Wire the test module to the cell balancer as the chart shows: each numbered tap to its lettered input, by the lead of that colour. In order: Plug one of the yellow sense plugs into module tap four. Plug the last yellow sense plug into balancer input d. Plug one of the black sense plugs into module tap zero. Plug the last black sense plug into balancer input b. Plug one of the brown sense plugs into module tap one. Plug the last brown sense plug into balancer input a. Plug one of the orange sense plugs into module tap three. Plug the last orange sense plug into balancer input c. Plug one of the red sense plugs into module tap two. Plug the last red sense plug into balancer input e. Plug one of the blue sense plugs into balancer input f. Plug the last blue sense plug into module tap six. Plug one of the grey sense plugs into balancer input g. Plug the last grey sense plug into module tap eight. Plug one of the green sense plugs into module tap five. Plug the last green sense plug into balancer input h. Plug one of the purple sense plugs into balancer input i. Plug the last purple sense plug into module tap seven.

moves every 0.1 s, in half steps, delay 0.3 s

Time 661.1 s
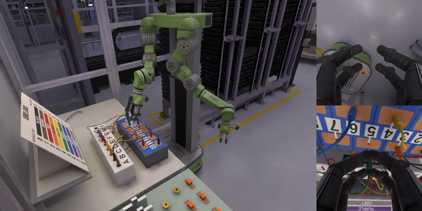C529 R450648478470591470570500429000t519495647i518505648m482508647r482491647e473614570 L605728516501600499465500406024t518520646i518480647m482480647r482520647e549626553

hold
hold
hold
hold
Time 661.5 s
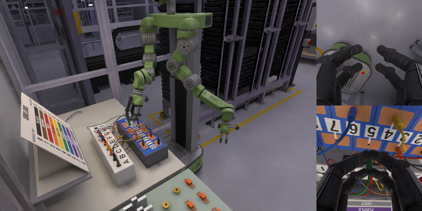C529 R450648478470591470571500429000t519495647i518505648m482508647r482491647e473615571 L605728516501600499465500406024t518520646i518480647m482480647r482520647e549626553

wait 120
R501508504
R502518506
R502528506
R502526506
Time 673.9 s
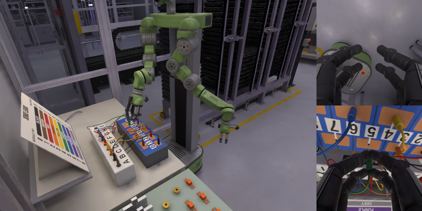C529 R450648478470591470570500429000t519495647i518505648m482508647r482491647e473615571 L605728516501600500465500406024t518520646i518480647m482480647r482520647e549626553

R501522504
R501514504
R499512503
R499512503
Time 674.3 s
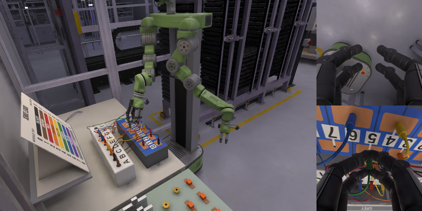C529 R450654479470591470570500429000t519495647i518505648m482508647r482491647e473617572 L605728516501600500465500406024t518520646i518480647m482480647r482520647e549626553

R499512503
R501510504
R501508504
hold
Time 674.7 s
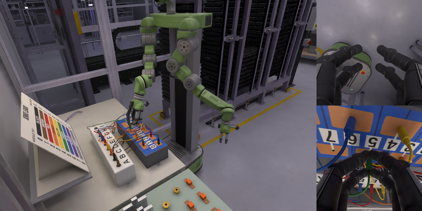C529 R450657479470591470570500429000t519495647i518505648m482508647r482491647e473618572 L605728516501600500465500406024t518520646i518480647m482480647r482520647e549626553

hold
hold
R498508501t500514493i500478489m500480491r500521490
Rt500517491i500474485m500476488r500525487
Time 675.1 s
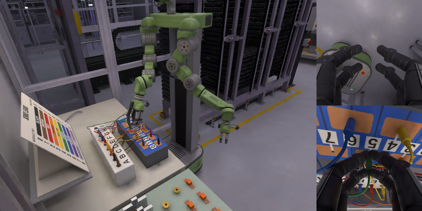C529 R450657479470590470570500429000t519495647i518505648m482508647r482491647e473618573 L605728516501600499465500406024t518520646i518480647m482480647r482520647e549626553

R497510502t500518490i500473484m500476487r500526486
R496506501
R498510501
R499512503m500476487
